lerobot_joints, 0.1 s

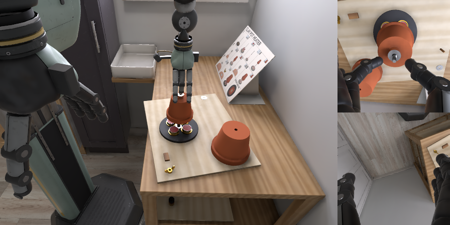R joints 148 57 -126 135 -80 31 72, 375 -280 410, 0 0 -100, 0 100 0, 126, tips 0 -75 145, 23 74 147, 0 74 147, -23 74 147. L joints 110 42 -121 122 -66 4 95, 441 197 229, 0 -2 -100, -31 95 -2, 36, tips 0 28 145, 23 -90 139, 0 -25 147, -23 -89 139. Torso joints 911. Base. Camera 587 -430 642, -22 73 -64, 95 30 1
{"right_j1.pos": 148.4, "right_j2.pos": 56.7, "right_j3.pos": -126.4, "right_j4.pos": 135.5, "right_j5.pos": -79.9, "right_j6.pos": 31.1, "right_j7.pos": 71.6, "right_grip.pos": 100, "right_thumb_x.pos": 0.0, "right_thumb_y.pos": -75.3, "right_thumb_z.pos": 145.1, "right_index_x.pos": 23.0, "right_index_y.pos": 73.7, "right_index_z.pos": 146.7, "right_middle_x.pos": 0.0, "right_middle_y.pos": 73.7, "right_middle_z.pos": 146.7, "right_ring_x.pos": -23.0, "right_ring_y.pos": 73.7, "right_ring_z.pos": 146.7, "left_j1.pos": 110.0, "left_j2.pos": 41.8, "left_j3.pos": -120.9, "left_j4.pos": 122.1, "left_j5.pos": -66.3, "left_j6.pos": 3.5, "left_j7.pos": 95.1, "left_grip.pos": 28, "left_thumb_x.pos": 0.0, "left_thumb_y.pos": 27.8, "left_thumb_z.pos": 144.7, "left_index_x.pos": 23.0, "left_index_y.pos": -90.0, "left_index_z.pos": 139.0, "left_middle_x.pos": 0.0, "left_middle_y.pos": -25.4, "left_middle_z.pos": 147.1, "left_ring_x.pos": -23.0, "left_ring_y.pos": -89.3, "left_ring_z.pos": 139.2, "t1.pos": 911.0, "forward.pos": 0.0, "left.pos": 0.0, "turn_left.pos": 0.0}

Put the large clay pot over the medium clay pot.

{"right_j1.pos": 148.3, "right_j2.pos": 56.6, "right_j3.pos": -126.5, "right_j4.pos": 135.4, "right_j5.pos": -79.8, "right_j6.pos": 31.0, "right_j7.pos": 71.6, "right_grip.pos": 100, "right_thumb_x.pos": 0.0, "right_thumb_y.pos": -75.3, "right_thumb_z.pos": 145.1, "right_index_x.pos": 23.0, "right_index_y.pos": 73.6, "right_index_z.pos": 146.8, "right_middle_x.pos": 0.0, "right_middle_y.pos": 73.6, "right_middle_z.pos": 146.8, "right_ring_x.pos": -23.0, "right_ring_y.pos": 73.6, "right_ring_z.pos": 146.8, "left_j1.pos": 110.9, "left_j2.pos": 42.0, "left_j3.pos": -120.3, "left_j4.pos": 122.3, "left_j5.pos": -67.2, "left_j6.pos": 4.9, "left_j7.pos": 95.2, "left_grip.pos": 30, "left_thumb_x.pos": 0.0, "left_thumb_y.pos": 28.1, "left_thumb_z.pos": 144.7, "left_index_x.pos": 23.0, "left_index_y.pos": -101.2, "left_index_z.pos": 130.6, "left_middle_x.pos": 0.0, "left_middle_y.pos": -26.8, "left_middle_z.pos": 147.0, "left_ring_x.pos": -23.0, "left_ring_y.pos": -100.3, "left_ring_z.pos": 130.9, "t1.pos": 911.0, "forward.pos": 0.0, "left.pos": 0.2, "turn_left.pos": 0.0}
